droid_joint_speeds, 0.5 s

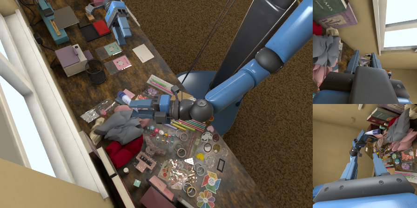R joints 16 15 86 77 -98 167, 550 -124 1071, 17 96 -24, 33 -28 -90, 44. L joints 5 6 87 69 -45 -4, 644 120 1013, 77 -59 -22, -6 -40 91, 34. Torso joints 776. Camera 770 406 1708, -26 -34 -90, -85 52 5

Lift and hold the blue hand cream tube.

[0.00, 0.04, -0.08, 0.04, 0.02, 0.01, 0.53, -0.12, 0.05, -0.42, 1.16, -0.43, -0.27, 0.72, 0.000]
